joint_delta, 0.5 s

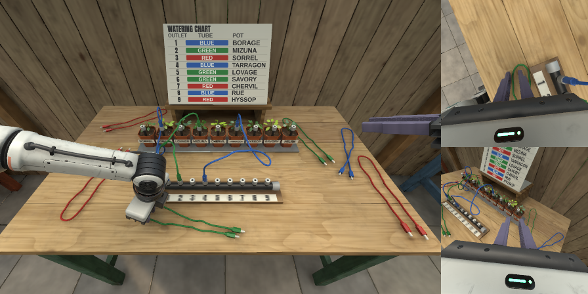R joints 41 98 -45 110 123 -33 -35, 514 -379 286, 70 45 -56, 54 -84 0, 24. L joints 90 34 -120 111 70 -78 158, 402 224 24, 8 30 -95, 97 -24 0, 21. Torso joints 403. Base. Head 0 45. Camera 151 0 574, 70 0 -71, 0 -100 0

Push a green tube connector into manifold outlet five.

L521503517520523477502501
